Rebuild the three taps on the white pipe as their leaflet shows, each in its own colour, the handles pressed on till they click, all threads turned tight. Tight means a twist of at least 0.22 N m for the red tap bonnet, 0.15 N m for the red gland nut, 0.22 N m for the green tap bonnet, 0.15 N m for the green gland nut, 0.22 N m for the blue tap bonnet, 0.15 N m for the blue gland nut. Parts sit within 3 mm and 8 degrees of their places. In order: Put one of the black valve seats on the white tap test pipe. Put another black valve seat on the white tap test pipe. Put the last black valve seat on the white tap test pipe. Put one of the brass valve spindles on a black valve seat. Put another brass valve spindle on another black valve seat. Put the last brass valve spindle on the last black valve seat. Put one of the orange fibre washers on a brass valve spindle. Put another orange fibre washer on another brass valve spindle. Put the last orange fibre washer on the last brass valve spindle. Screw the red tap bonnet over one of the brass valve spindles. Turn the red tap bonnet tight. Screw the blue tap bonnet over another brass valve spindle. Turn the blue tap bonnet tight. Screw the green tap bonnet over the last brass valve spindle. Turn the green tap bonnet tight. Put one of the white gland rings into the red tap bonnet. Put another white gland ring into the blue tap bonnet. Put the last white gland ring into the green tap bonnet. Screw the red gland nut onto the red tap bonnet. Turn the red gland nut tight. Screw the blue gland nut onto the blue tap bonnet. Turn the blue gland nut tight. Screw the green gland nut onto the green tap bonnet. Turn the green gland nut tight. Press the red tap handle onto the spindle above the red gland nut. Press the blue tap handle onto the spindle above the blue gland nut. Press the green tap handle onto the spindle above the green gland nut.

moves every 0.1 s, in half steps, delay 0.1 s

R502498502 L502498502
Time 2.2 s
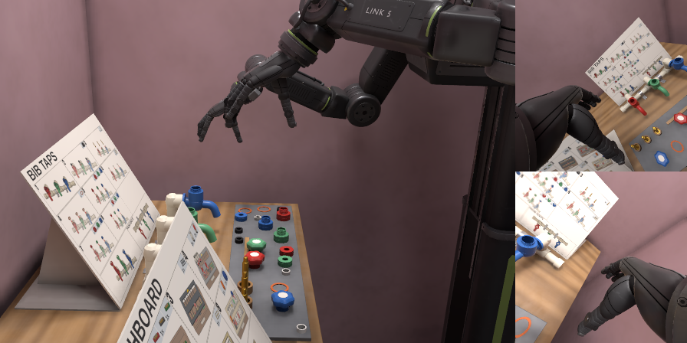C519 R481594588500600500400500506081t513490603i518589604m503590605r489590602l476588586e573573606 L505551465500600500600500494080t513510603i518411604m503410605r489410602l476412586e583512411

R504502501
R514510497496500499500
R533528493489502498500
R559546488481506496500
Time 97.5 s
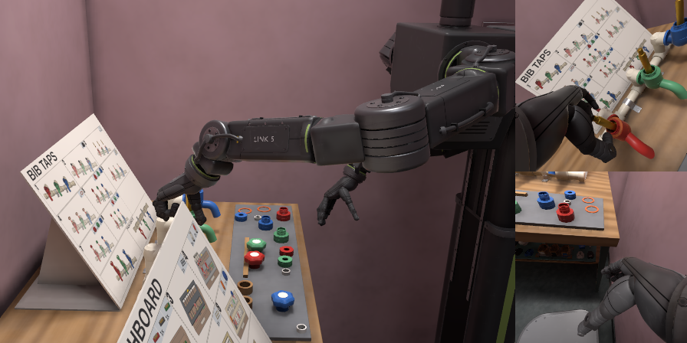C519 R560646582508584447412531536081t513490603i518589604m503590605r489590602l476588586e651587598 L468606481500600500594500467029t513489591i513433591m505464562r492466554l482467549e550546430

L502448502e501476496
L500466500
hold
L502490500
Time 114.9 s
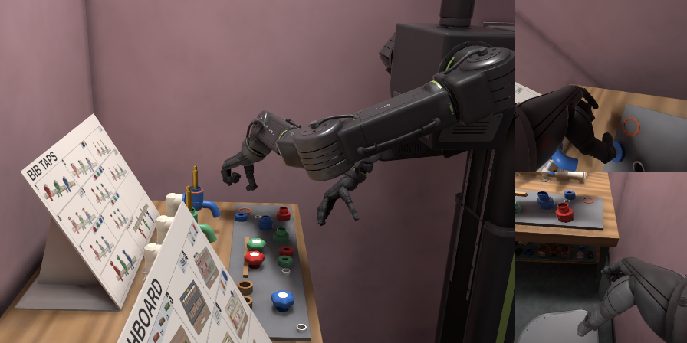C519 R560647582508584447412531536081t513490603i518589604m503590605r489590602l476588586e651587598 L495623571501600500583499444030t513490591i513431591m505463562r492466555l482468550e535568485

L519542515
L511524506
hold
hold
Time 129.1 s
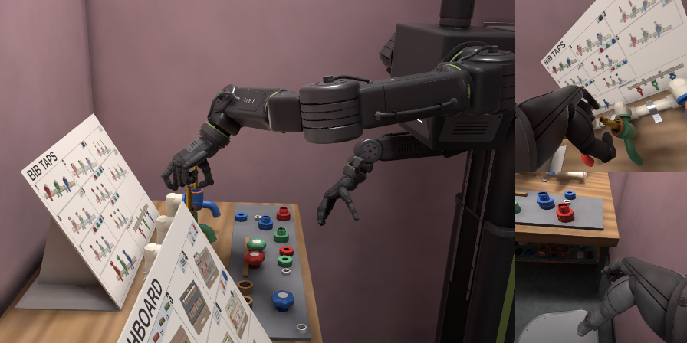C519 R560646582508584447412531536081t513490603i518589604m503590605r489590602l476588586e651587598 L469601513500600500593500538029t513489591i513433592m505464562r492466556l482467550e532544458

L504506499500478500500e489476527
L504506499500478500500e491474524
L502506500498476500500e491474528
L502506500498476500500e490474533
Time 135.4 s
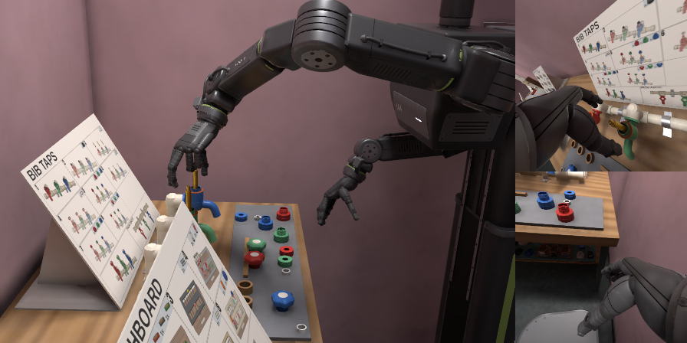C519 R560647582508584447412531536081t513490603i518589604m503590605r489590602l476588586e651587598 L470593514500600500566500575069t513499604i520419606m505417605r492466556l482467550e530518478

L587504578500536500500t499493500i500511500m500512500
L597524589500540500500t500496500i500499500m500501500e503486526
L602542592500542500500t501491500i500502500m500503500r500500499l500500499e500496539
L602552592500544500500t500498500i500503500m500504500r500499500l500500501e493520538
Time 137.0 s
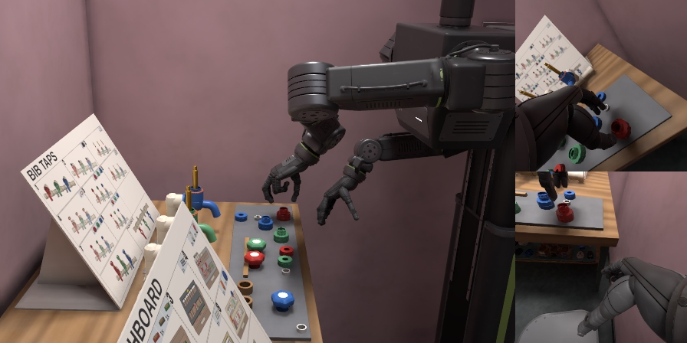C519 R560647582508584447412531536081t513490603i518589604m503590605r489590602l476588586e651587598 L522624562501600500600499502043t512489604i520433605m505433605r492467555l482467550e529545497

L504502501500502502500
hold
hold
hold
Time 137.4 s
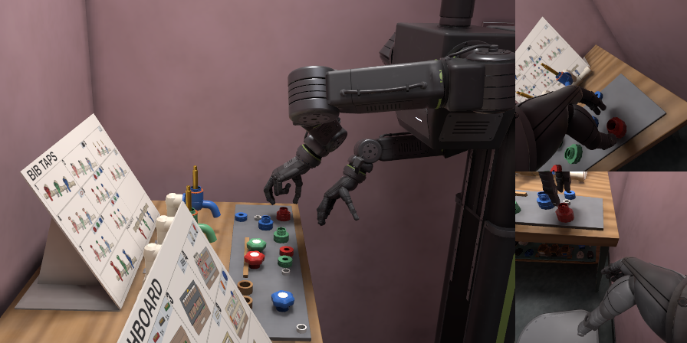C519 R560647582508584447412531536081t513490603i518589604m503590605r489590602l476588586e651587598 L522625563500600500600500501043t512489604i520433605m505433605r492467555l482467550e529547498

L504512497
L503524495e504526497
L503538495e507542495
L503542495e509548494
L502538498e509542494
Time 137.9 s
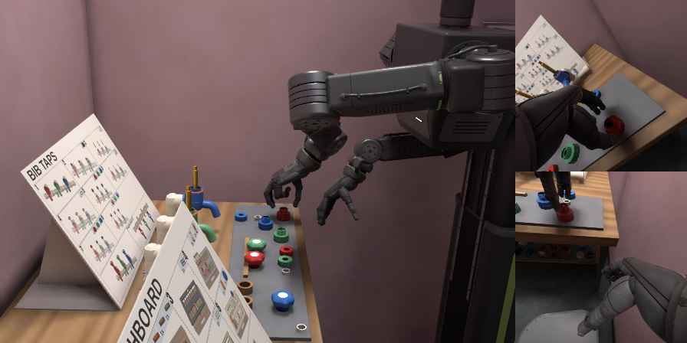C519 R560647582508584447412531536081t513490603i518589604m503590605r489590602l476588586e651587598 L522629563500600500600500501043t512489604i520433605m505433605r492467555l482467550e530550497

L504530499e507534496
L502518500
hold
hold
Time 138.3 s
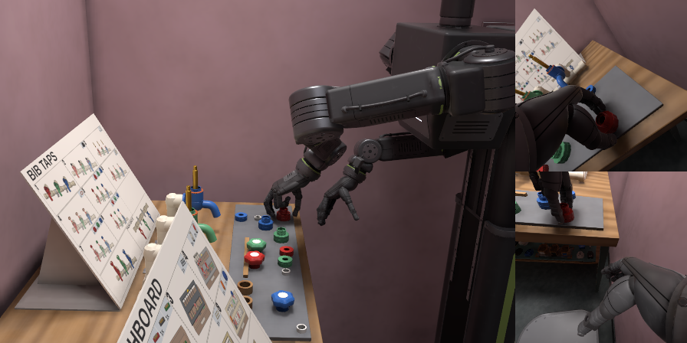C519 R560647582508584447412531536081t513490603i518589604m503590605r489590602l476588586e651587598 L522634562500600500600500501043t512489604i520433605m505433605r492467555l482467550e531556497

Lt500497500i500502500m500503500
Lt500495500i500505500m500505500
Lt500495500m500505500
Lt500495500i500505500m500505500
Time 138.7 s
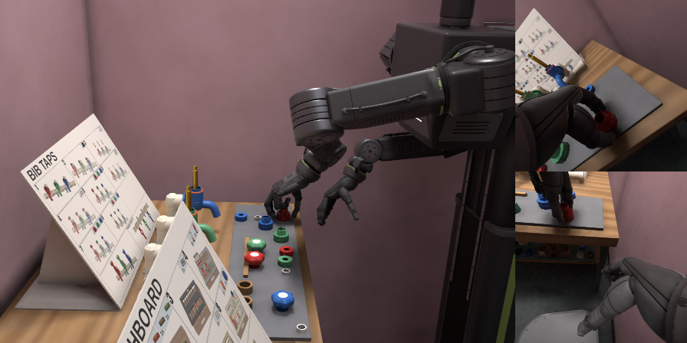C519 R560647582508584447412531536081t513490603i518589604m503590605r489590602l476588586e651587598 L522635562500600500600500501037t512486604i520436605m505436605r492467555l482467550e531556497

Lt500496500i500504500m500505500
Lt500496500i500504500m500505500
Lt500501500i500499500m500501500
Lt501490498i500503499m500505498r500499499l500500499
Lt502479494i499508498m500509496r500500498l501500498
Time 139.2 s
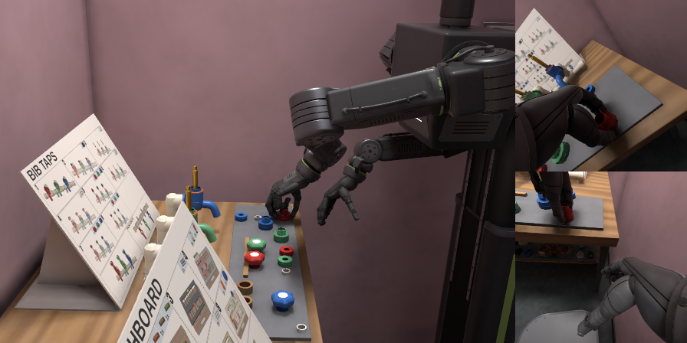C519 R560647582508584447412531536081t513490603i518589604m503590605r489590602l476588586e651587598 L522634562500600500600500501031t513484605i520440605m505440606r492467555l482467550e531556497

Lt502472491i499513497m499513495r500500497
L502496498t502474492l501500498
L502486498i499513497m499514495r500500498l500500498e496484501
L502474498i498513497r500500498l500500498e493468504
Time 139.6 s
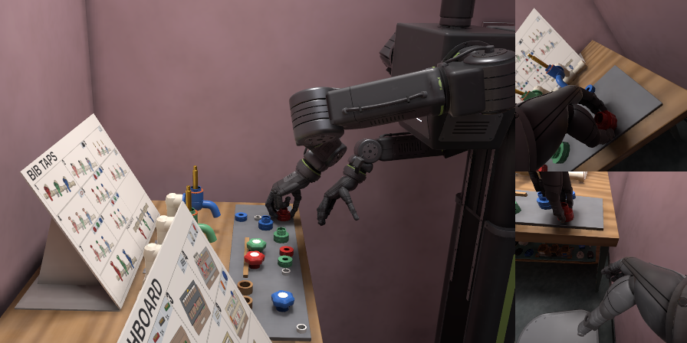C519 R560646582508584447412531536081t513490603i518589604m503590605r489590602l476588586e651587598 L522634562500600500600500501027t513481604i520441605m505441605r492466553l483467548e531556497

L502464500r500500498l500500498e491458506
L502464500r500500498e493462504
L504474499r500500498l500499498e496476503
Le498486500
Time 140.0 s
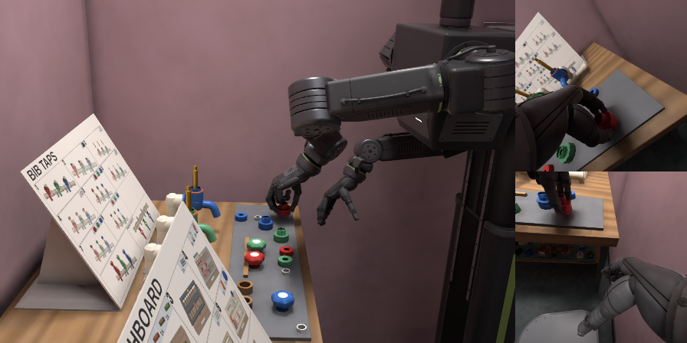C519 R560647582508584446412531536081t513490603i518589604m503590605r489590602l476588586e651587598 L522630562500600500600500501027t512481604i520441605m505441605r492467551l482467546e530551497

L502494498r500499498l500499498
hold
hold
hold
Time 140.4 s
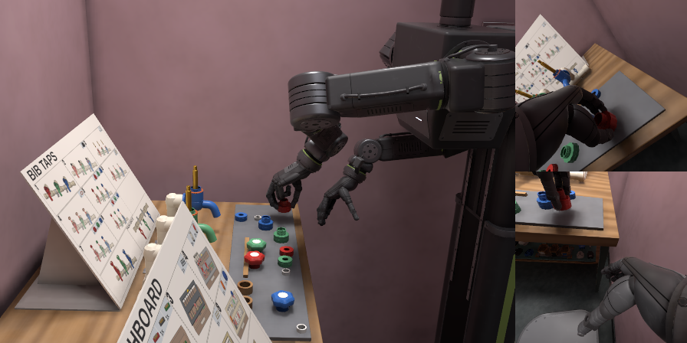C519 R560647582508584446412531536081t513490603i518589604m503590605r489590602l476588586e651587598 L522628562500600500600500501027t512481604i520441605m505441605r492466548l482466543e530549497

L493490487r499499499l500499499
L480480473500498500500e493492465
L464462450e489486437
L447450431e487466417
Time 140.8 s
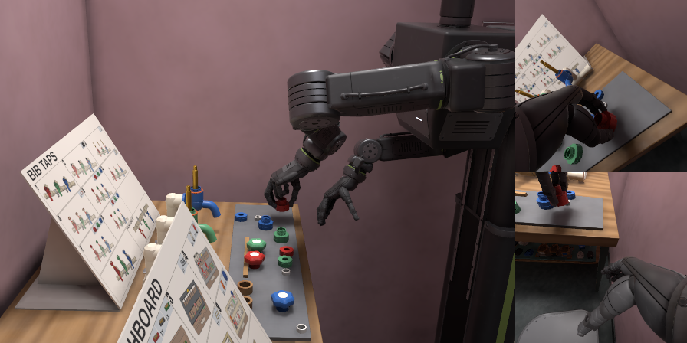C519 R560647582508584446412531536081t513490603i518589604m503590605r489590602l476588586e651587598 L521626560500600500600500501027t512481604i520441605m505441605r491465547l482465543e529548496

L434438413500498500500e488432411
L428434404500496500500e492416410
L427432400e502416406
L429432398500496500500
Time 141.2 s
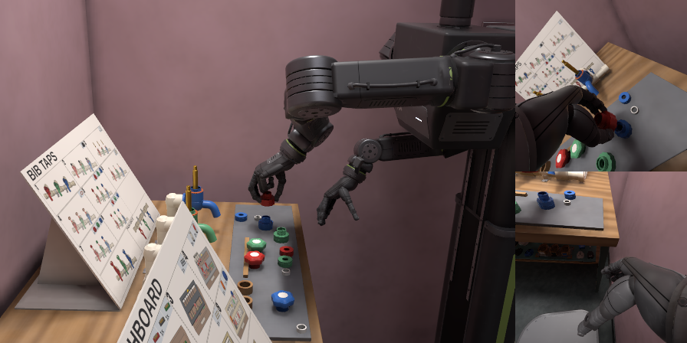C519 R560646582508584446412531536081t513490603i518589604m503590605r489590602l476588586e651587598 L511618549500600500600500502027t512481604i520441605m505441605r491465547l482465543e528540482

L428432396500496500500
L428434394
L428438392500496500500e531446408
L429440392e535462409
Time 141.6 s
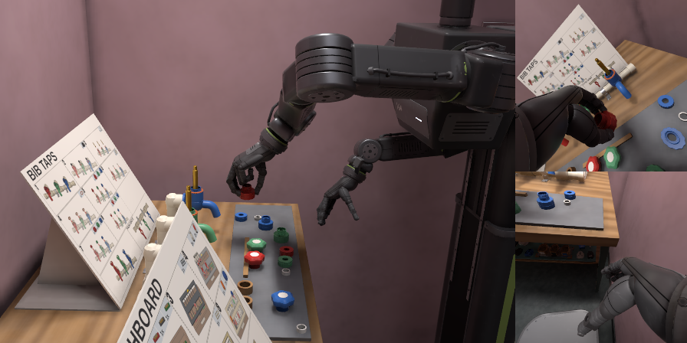C519 R560647582508584446412531536081t513490603i518589604m503590605r489590602l476588586e651587598 L499608532500600500600500504027t512481604i520441605m505441605r491465547l482465543e530530465

L429442390500496500500e539470411
L431444387498496500500
L430448385498496500500
L432452385
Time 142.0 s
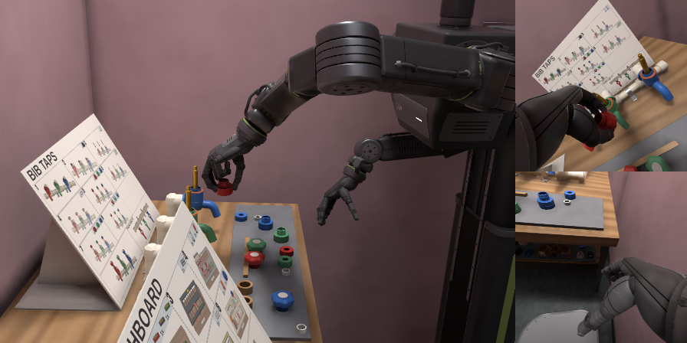C519 R560646582508584447412531536081t513490603i518589604m503590605r489590602l476588586e651587598 L486597512500600500600500507027t512481604i520441605m505441605r491465547l482465543e536524450

L434460385500496500500e539486441
L437466386500496502500e537488450
L442480395500496502500
L451490408
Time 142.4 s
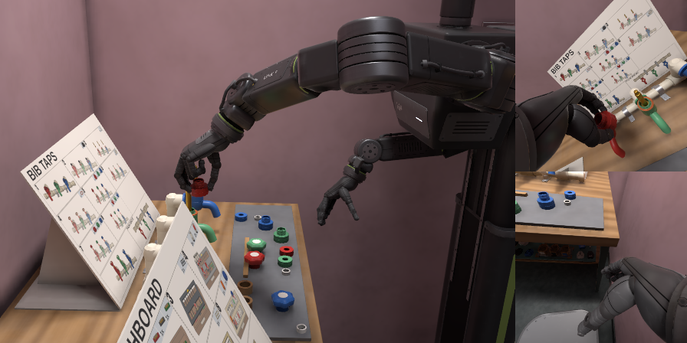C519 R560646582508584447412531536081t513490603i518589604m503590605r489590602l476588586e651587598 L476592495501600500600499508027t512481604i520441605m505441605r491465547l482465543e543521440

L464500430
L476506452498498500500
L489506474
L496504489
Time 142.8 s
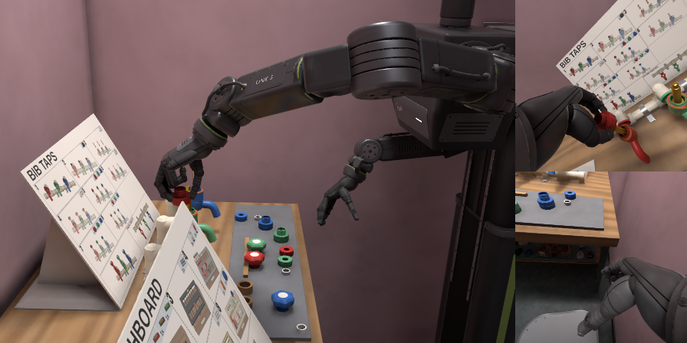C519 R560646582508584447412531536081t513490603i518589604m503590605r489590602l476588586e651587598 L469591482500600500600500509027t512481604i520441605m505441605r491465547l482465543e546522436

hold
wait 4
L503498504
hold
hold
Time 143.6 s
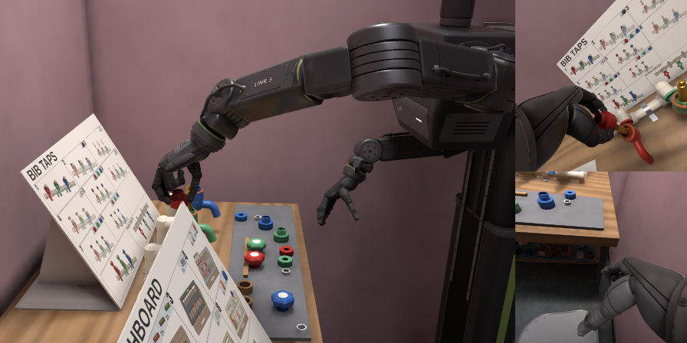C519 R560646582508584447412531536081t513490603i518589604m503590605r489590602l476588586e651587598 L469592481500600499600500510027t512481604i520441605m505441605r491465547l482465543e546523436

hold
hold
L502512502502500500500
L504526501
L504542501
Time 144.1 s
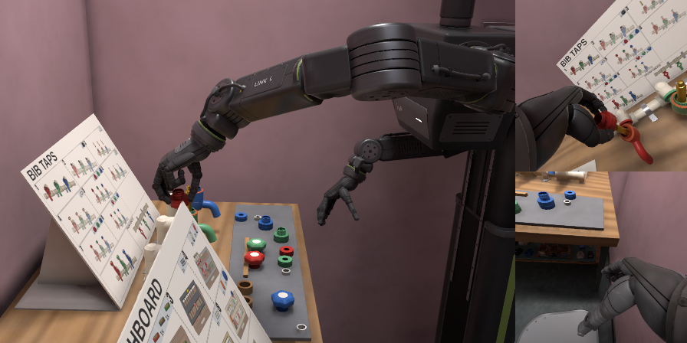C519 R560646582508584447412531536081t513490603i518589604m503590605r489590602l476588586e651587598 L469592481500600500600500510027t512481604i520441605m505441605r491465547l482465543e546523436

L502552500e491522506
L502556502
L502556500
L502548502
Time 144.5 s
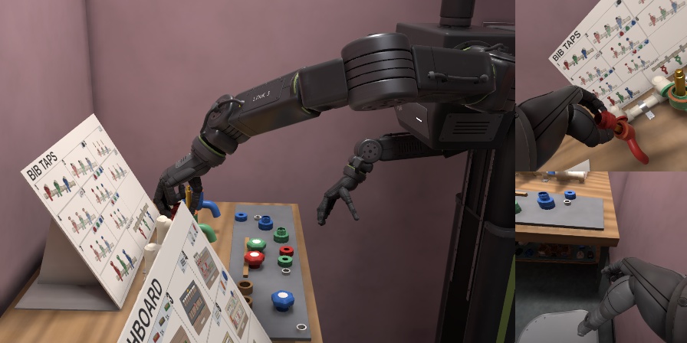C519 R560646582508584447412531536081t513490603i518589604m503590605r489590602l476588586e651587598 L469600481500600500600499510027t512481604i520441605m505441605r491465547l482465543e544527436

L502538500
L502528502
L502520502t504475492i498514496m501512496r500499499
hold
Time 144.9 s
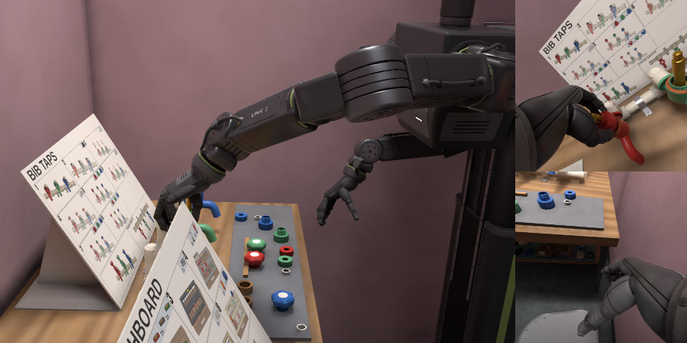C519 R560646582508584447412531536081t513490603i518589604m503590605r489590602l476588586e651587598 L469607481501600500600499510027t512481604i520441605m505441605r491465547l482465543e543531437

hold
hold
L502504502500500500500
hold
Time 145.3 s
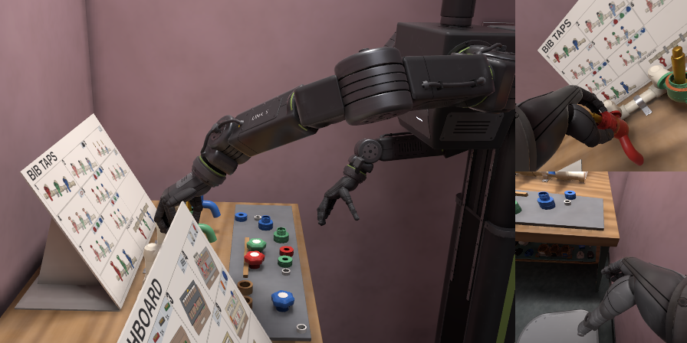C519 R560646582508584447412531536081t513490603i518589604m503590605r489590602l476588586e651587598 L469608481500600500600500510026t512480604i520442605m505441605r491464547l482465542e543531437

hold
hold
L502504502500540500500t505473491m500513495
L504506501500578498500t505472490i498514495e513484485
L504506501500602498500
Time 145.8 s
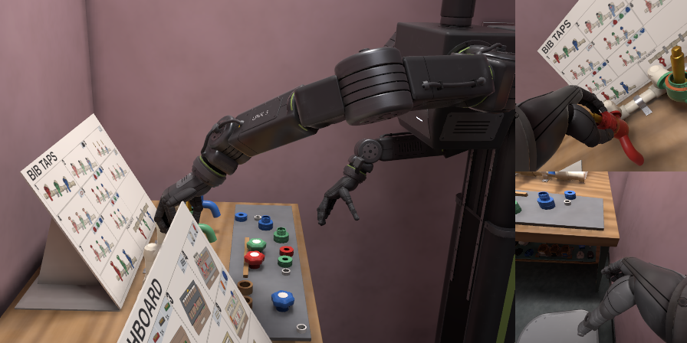C519 R560646582508584447412531536081t513490603i518589604m503590605r489590602l476588586e651587598 L469608481500600500600500506026t512480604i520442605m505441605r491464547l482465542e543531437

L504506499500602500500e511506485
L502504500502598502500t505473490m500515495
L502504500502598502500
L502504500502604502500
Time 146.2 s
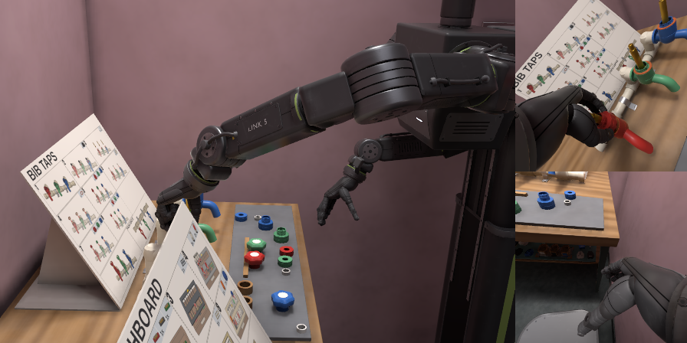C519 R560646582508584447412531536081t513490603i518589604m503590605r489590602l476588586e651587598 L469608481501600499591499458026t512480604i520442605m505441605r491464547l482465542e545531434

L504504499502612500500m499513497
L504504499504620499500
L504504499504626497500t500471489i498513496
L504504499504624499500
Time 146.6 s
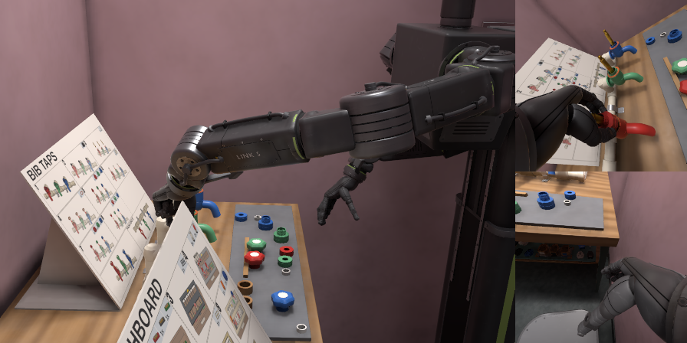C519 R560646582508584447412531536081t513490603i518589604m503590605r489590602l476588586e651587598 L469608481500600498546499411026t516481604i519442604m505442604r491464547l482465542e544544436

L504504499502594500500
Lt498477492i499511497m500510497
L504504499500522498500t499491498i500504499m500504499
L502504500498502498500t500501500i500499500m500499500e492494512
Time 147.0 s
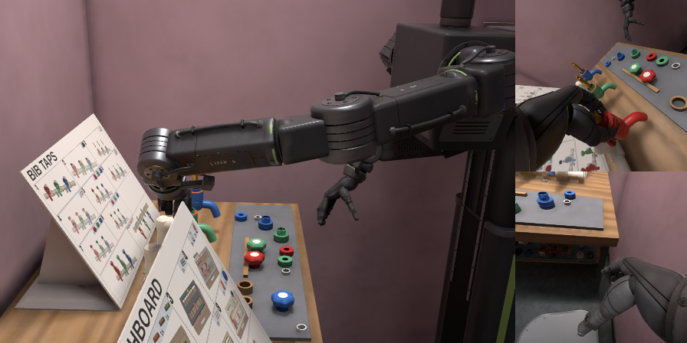C519 R560646582508584447412531536081t513490603i518589604m503590605r489590602l476588586e651587598 L469608481499600501492501400026t516481604i519442604m504442604r491464547l482465542e536550451

L502504498498460498500t500501500e519486453
L502504500498414498500t500501500i500498500m500498501
L504500499498376500500t500502500i500498500m500497500
L504498499500360502500t500502500i500498500m500497500e563440398
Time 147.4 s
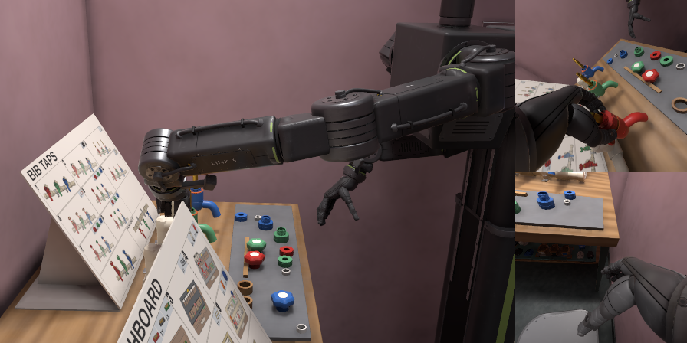C519 R560647582508584446412531536081t513490603i518589604m503590605r489590602l476588586e651587598 L469609481500600499507499400031t516483604i519439605m504440604r491464547l482465542e538548447

L505494503503368504500
L505494505507384505500i499499500
L505496507507398503500i499500500m500501500e503424495
L505498507504402501500t500502500r500501501l500500501e502458500
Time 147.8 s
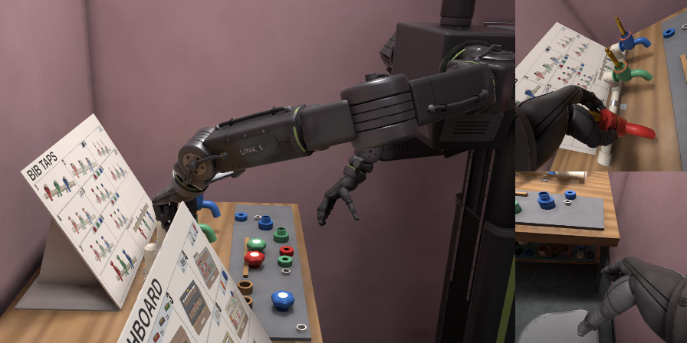C519 R560646582508584447412531536081t513490603i518589604m503590605r489590602l476588586e651587598 L469609480501600497573497431035t516485604i519437605m504437604r491464547l482465542e546537434

L503498505502398502500t499501500i501501500m501501500e500510498
L500496502501390504500t498500500m501500501r500501505l500502504
L496494499501376504500
L496494499499364504500e460516553
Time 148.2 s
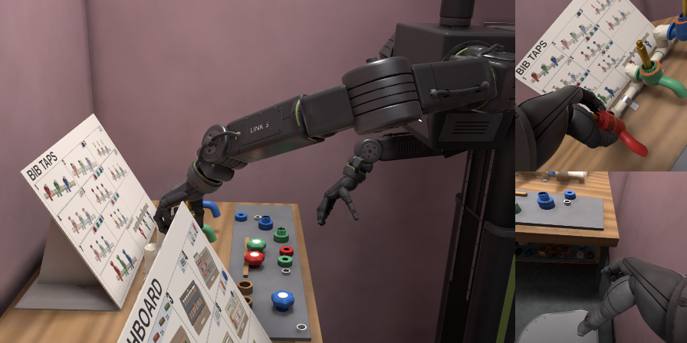C519 R560646582508584447412531536081t513490603i518589604m503590605r489590602l476588586e651587598 L470609481502600500598498480037t515486604i519437605m505436605r492465548l482465544e546535434

L496496501499354504500m500502500e444500578
Re498502500 L498496502496358503500t498497500i500501501m500501500r500501504l501500504e438482600
L500496500496396503500t498495500i500503501e452474585
L504494497t499495500i500504501
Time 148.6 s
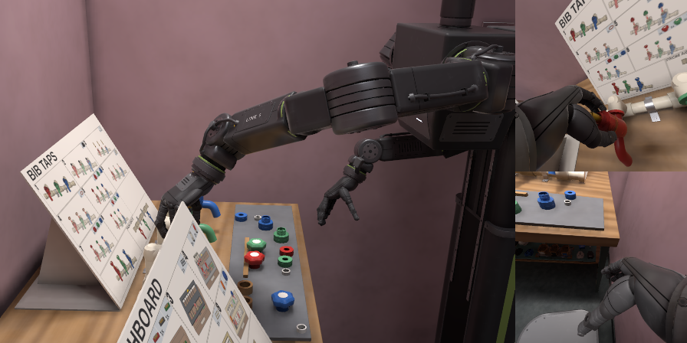C519 R560646582508584447412531536081t513490603i518589604m503590605r489590602l476588586e651587598 L469609481501600501589499545035t514486604i520437605m505438605r492465552l482467547e539536444

L503496495498476500500t500495500i500505500
Lt501500500
L504498497t501489497i499506498m500506498r500500499l500500499
Lt502478494i499511497m500511497r500500498l500500498
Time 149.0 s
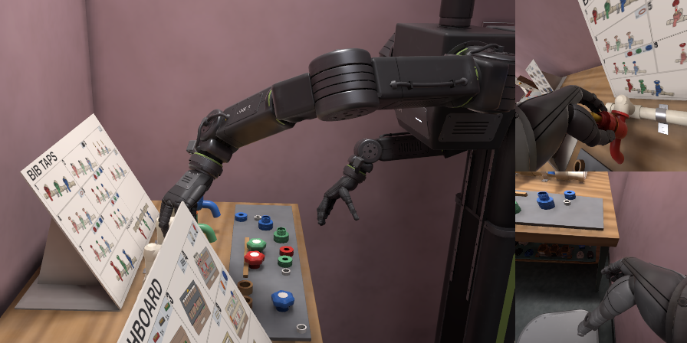C519 R560646582508584447412531536081t513490603i518589604m503590605r489590602l476588586e651587598 L468609481500600501568500573032t512483605i520440606m505437605r492466555l482467550e535533450

Lt502475493i499511497m500510497r500500497
Lt502474492i498513497m500511497l501500498
L502498500500524500500i498513496m500511496r500500498l501500498e507490486
L502498498500568500500t502473491i498514496m500512496r500500498
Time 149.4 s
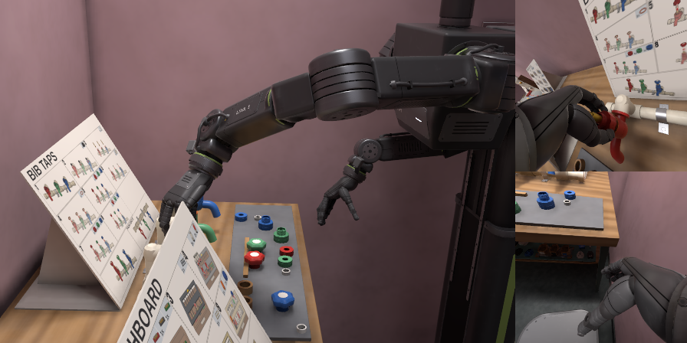C519 R560646582508584447412531536081t513490603i518589604m503590605r489590602l476588586e651587598 L469609481500600500568500574028t513481604i521441605m505440605r492466553l482467548e535533450

L502500498500612500500t502472489i498515495m500513495r500500498l500500498e540478433
L502500500500638500500r500500498l500500498
L502500500500640500500t503471489m499512496r500500498
L504500499500630500500e542504443
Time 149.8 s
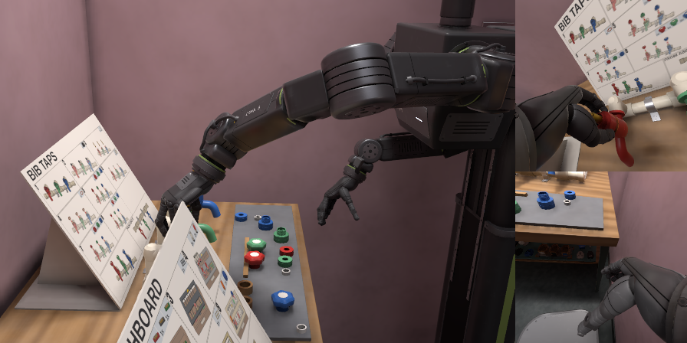C519 R560646582508584446412531536081t513490603i518589604m503590605r489590602l476588586e651587598 L469609481501600500594499534027t513481604i521442605m506441604r492467551l482467546e540530442

L504500499502618502500t502471490r500499498l500499498
L502500498502608502500
L500498498503600504500
L498498500503596504500e506556491
